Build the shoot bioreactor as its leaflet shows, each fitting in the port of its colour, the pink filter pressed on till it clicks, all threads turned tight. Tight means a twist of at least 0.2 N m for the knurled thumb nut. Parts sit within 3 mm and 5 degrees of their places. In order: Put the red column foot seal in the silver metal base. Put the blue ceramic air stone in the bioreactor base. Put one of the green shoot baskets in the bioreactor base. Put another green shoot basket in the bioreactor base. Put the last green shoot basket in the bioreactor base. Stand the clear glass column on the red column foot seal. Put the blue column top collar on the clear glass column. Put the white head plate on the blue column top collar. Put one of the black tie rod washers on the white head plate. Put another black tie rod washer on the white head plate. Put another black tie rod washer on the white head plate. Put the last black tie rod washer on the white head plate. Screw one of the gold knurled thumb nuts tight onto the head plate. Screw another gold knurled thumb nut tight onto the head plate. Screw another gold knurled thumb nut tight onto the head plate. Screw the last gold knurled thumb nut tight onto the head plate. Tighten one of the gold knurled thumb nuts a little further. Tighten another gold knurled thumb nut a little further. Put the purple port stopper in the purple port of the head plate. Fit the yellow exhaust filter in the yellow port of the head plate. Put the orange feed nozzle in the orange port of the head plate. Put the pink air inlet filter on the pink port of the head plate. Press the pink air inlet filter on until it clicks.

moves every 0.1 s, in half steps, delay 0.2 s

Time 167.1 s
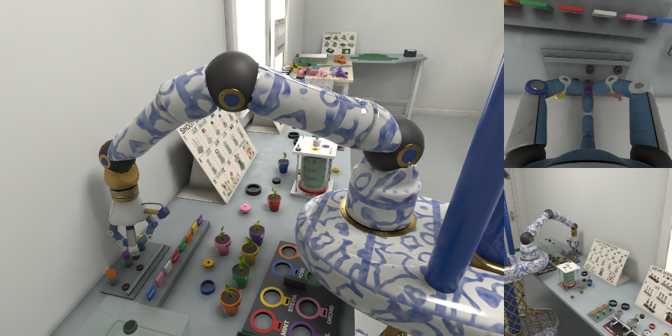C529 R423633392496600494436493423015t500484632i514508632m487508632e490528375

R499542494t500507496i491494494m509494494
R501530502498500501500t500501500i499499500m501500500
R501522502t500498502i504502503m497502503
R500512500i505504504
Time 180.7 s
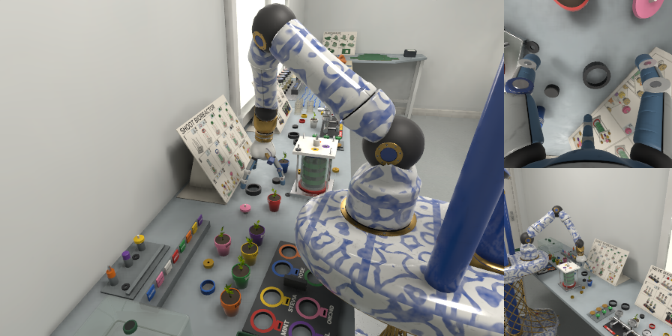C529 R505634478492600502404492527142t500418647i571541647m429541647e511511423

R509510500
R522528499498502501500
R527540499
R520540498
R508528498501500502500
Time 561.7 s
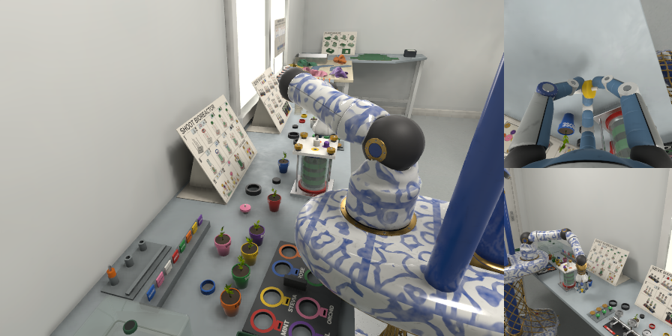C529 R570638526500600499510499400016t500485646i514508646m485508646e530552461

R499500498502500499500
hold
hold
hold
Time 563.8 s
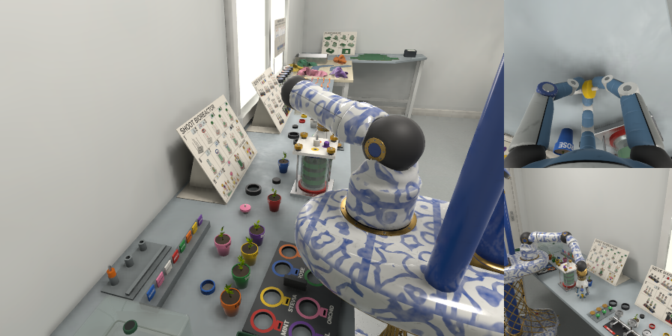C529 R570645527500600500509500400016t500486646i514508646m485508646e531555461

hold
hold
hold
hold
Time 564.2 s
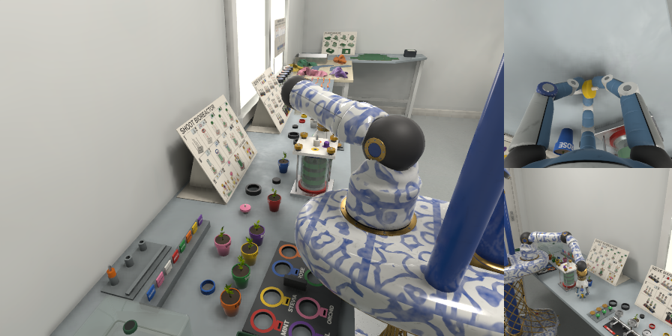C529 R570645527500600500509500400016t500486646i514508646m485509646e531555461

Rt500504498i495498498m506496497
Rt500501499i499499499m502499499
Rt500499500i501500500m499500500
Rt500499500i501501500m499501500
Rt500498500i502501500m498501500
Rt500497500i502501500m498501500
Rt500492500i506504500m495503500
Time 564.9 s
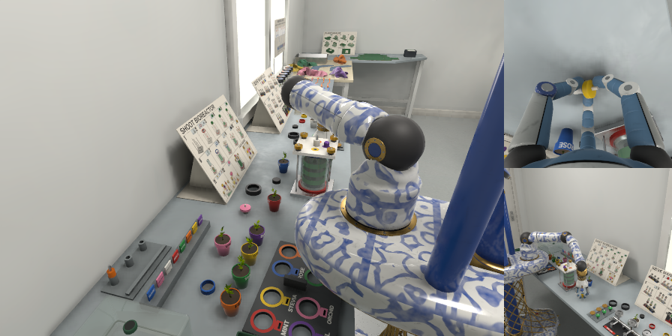C529 R570645527500600500509500400019t500484646i515508646m484509646e531555461

Rt500485500i512507500m490506500
Rt500482500i513508500m490506500
Rt500485500i510506501
Rt500492500i507505501m497502500
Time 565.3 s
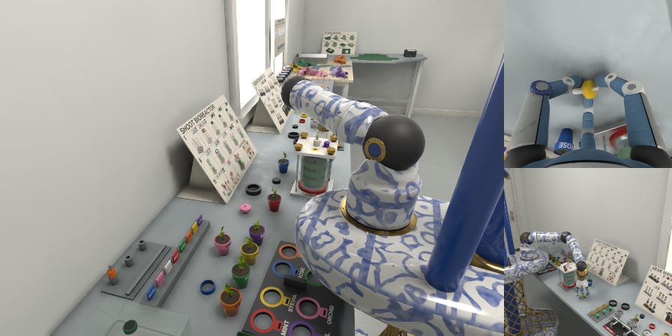C529 R570645527500600500509500400036t500473646i522513646m477513646e531555461

Rt500501500i502502501
Rt500505499i494497499m507496498
Rt500516496i481489493m519489492
Rt500525491i469482484m530482483
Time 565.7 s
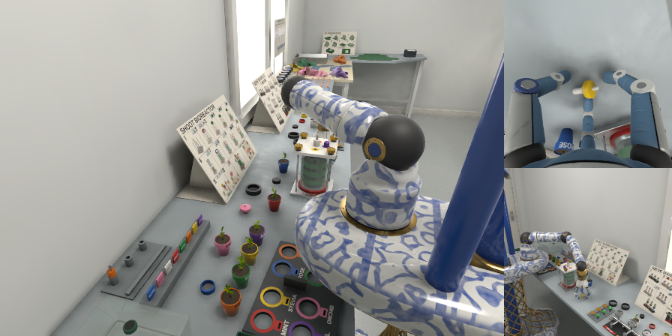C529 R570645527500600500509500400051t500464646i529517646m473516646e531555461

Rt500524491i473484484m525485485
Rt500490504i515509506m483510507
Rt500486505i520512507m478514509
Rt500485505i522513507m475516508
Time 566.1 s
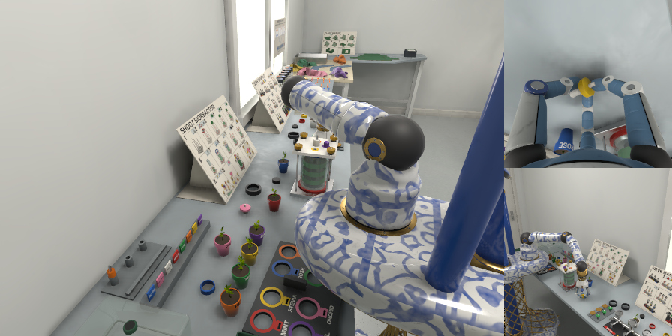C529 R570646527500600500509500400014t500480642i512507640m490505639e531555461

Rt500494502i509505503m490506503
Rt500499501m500499500
Rm504497499
Rt500502499
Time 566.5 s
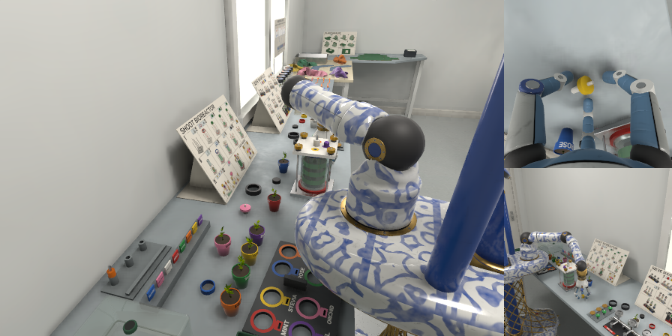C529 R570645527500600500509500400054t500466647i529517647m468519648e531555461

R500496500i500500501
R500484500i499500500m501500500
R500470500t500501500i499499500
R500458500i498499499
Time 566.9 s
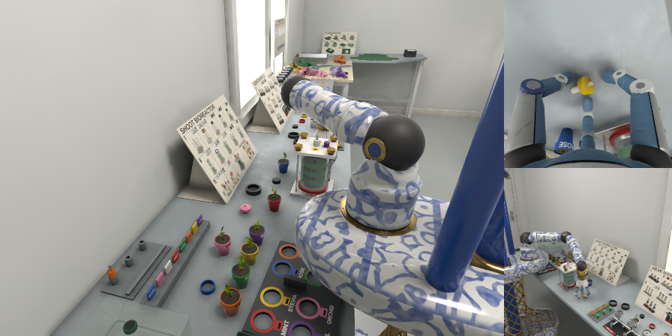C529 R570645527500600500509500400050t500468647i529517647m472516647e531555461

R502460499506492503500
R506468499516480512500
R508480498524472519500
R510490497526468522500e521460500
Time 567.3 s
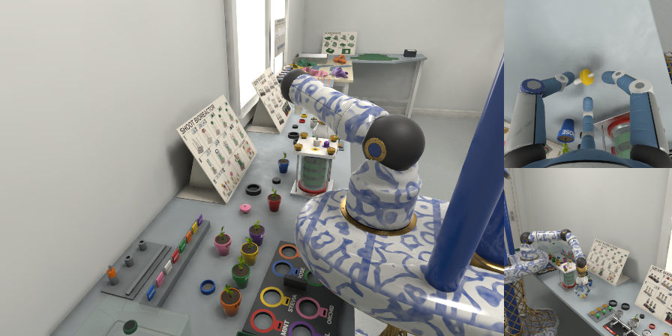C529 R570637527498600503513503401048t500469647i528516647m472516647e530547460

R511496499526466522500
R512498501527466520500
R511498499528468521500
R510498497526468522500
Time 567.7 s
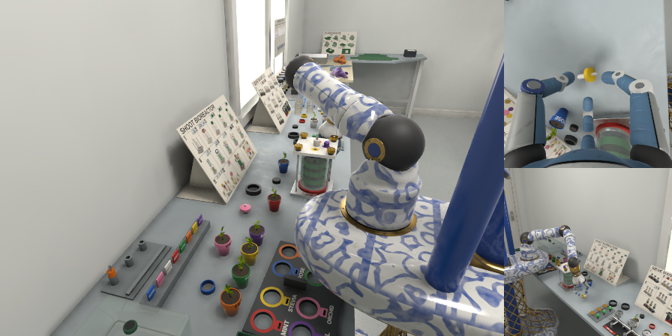C529 R572635526480596518534524409048t500469647i527516647m472516647e536539461

R511500499526466522500
R511502499528466521500
R511504499528468521500e558516519
R511506499526468522500
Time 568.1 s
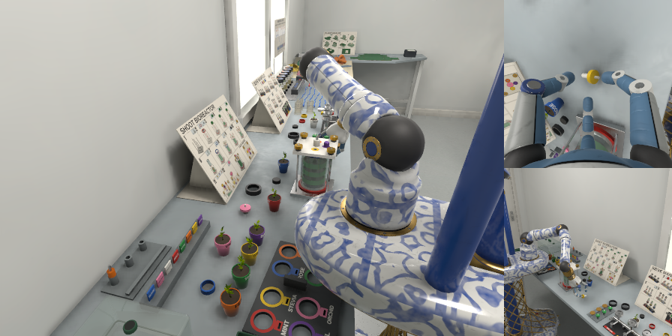C529 R573635526463589527547543423047t500469647i527516647m472516647e544537463

R511508499526466522500
R512506501526466522500
R511508499526468522500
R511510499526468522500
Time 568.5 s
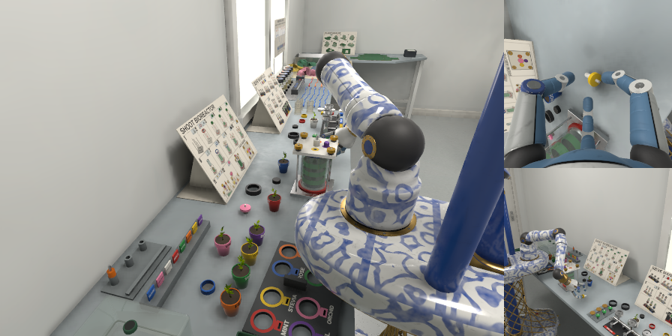C529 R574636526443576532554563445047t500469647i527516647m472516647e557541467

R511510499528468521500
R511510499528468521500
R506512499520474516500
R496514502510486510500
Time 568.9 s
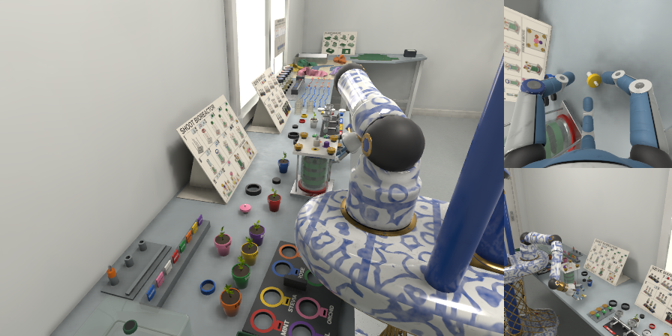C529 R576638526426560529553579471047t500469647i527516647m472516647e572550469

R492512502
hold
hold
hold
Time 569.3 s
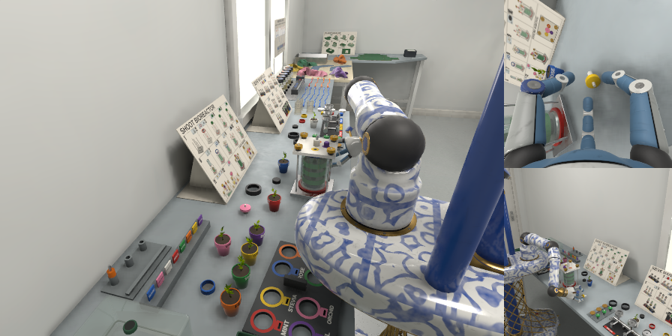C529 R575640526418551524549586486047t500469647i527516647m472516647e579558469

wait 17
R500502500t500505500i496497500m504497500
R500504500
R500506500t500505500i496497500m504497500
R500506500t500503499i496498499m504498499
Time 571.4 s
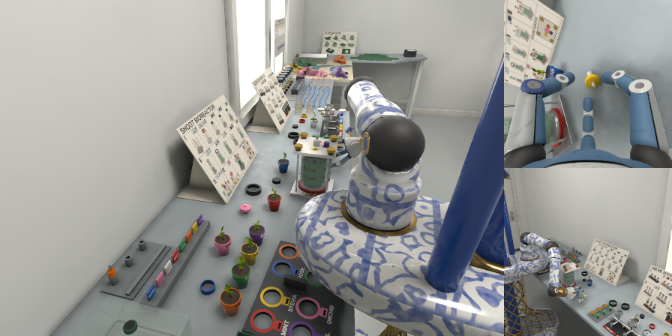C529 R575641526418552524549586485043t500471647i526515647m474515647e579559469

R500506500t500511496i486492494m514492494
R500504500t500502499i497499499m503499499
R500504500t500507497i491495496m509495496
R500506500t500495502i506503503m495503503
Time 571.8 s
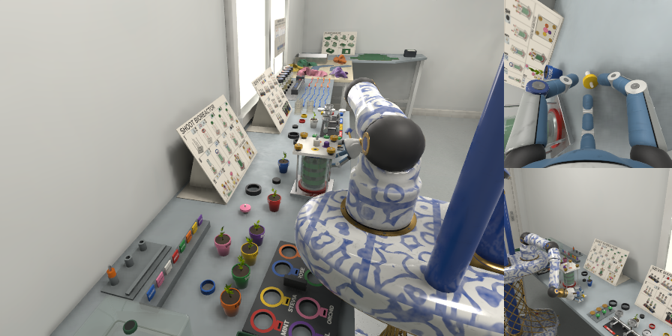C529 R575642527418551524549586485024t500479644i517509644m483510644e579559469

R500506500i505503503
R500506500
R500504500t500498501m497502501
R500504500
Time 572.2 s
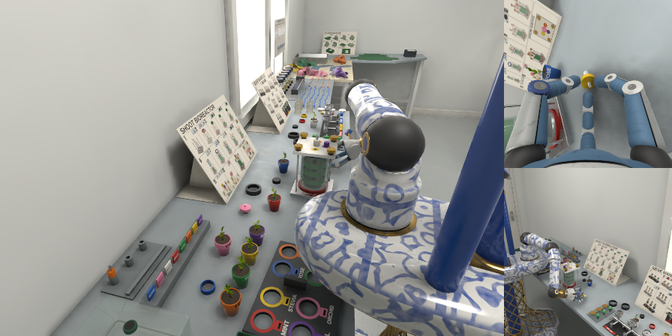C529 R575643527418551524549586485028t500477645i519511645m482511645e579560469

R500506500
R500506500
R500506500
R499506498
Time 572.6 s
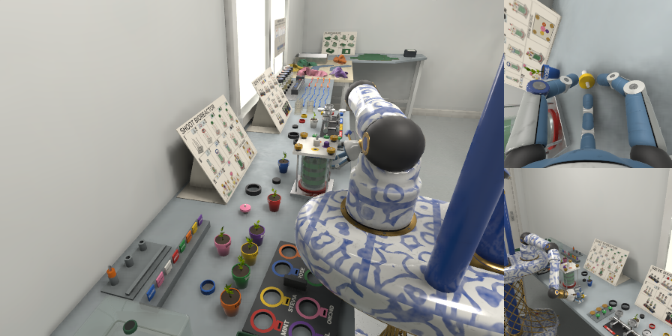C529 R575644527418551524549586485033t500475646i521512647m479512646e580561469

R500500500
R500498500
hold
hold
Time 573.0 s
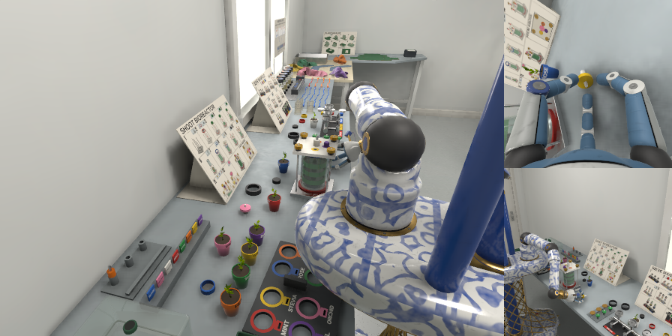C529 R575645527418552524549586485033t500475646i521512647m479512646e580562469

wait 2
R498496496500502500500t500498500i502502500m497502500
R495494496t500497500i503502500
R495496498
R494500501t500499500
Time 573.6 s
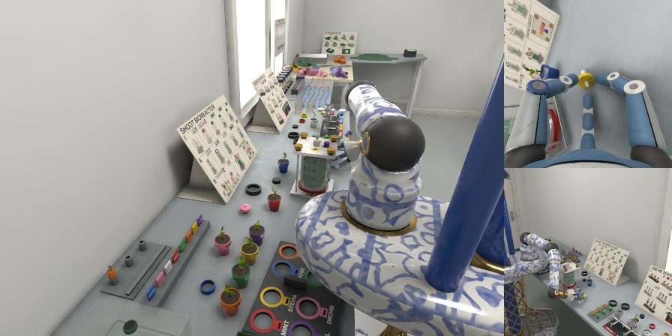C529 R575644526418551525549586485037t500474646i522513647m477513646e579560469

R490500503
R486500503
R484500504
R487500505
